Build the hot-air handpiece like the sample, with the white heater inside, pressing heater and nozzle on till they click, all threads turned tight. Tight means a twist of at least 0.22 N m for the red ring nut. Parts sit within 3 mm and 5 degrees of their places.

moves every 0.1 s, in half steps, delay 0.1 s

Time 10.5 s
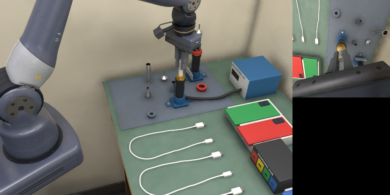C541 R521651463500600500434500575014e459550425

hold
hold
R500498498
R500494498
hold
hold
R498498498
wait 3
R500498498500500500510
hold
hold
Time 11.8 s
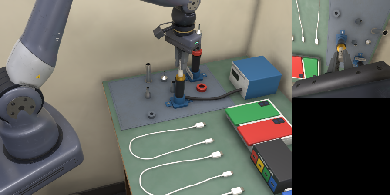C541 R522651463500600500434500575019e459550425

R498500498
R498490498
R498464498
R492442506500496500521
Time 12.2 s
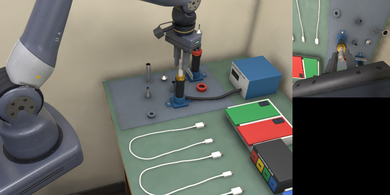C541 R521650463500600500434500575024e459550425

R477434523500484500500
R459442548500476500500
R438468572500476500500
R425492586500478500500
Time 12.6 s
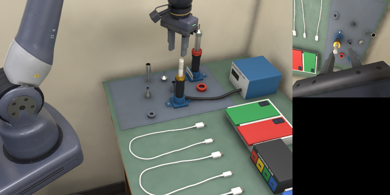C541 R515637471501600500425501566045e451546426

R421502590500482500500
R423514586500480502500
R436548572500478502500
R455582551502476500500
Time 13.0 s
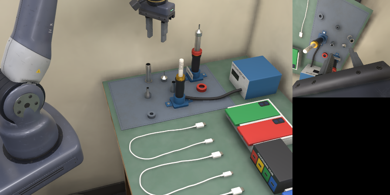C541 R500638488500600499417501555045e446546432

R475604525502478500500
R492602506502482500500
R500576498502488500500
R500548496500492500500
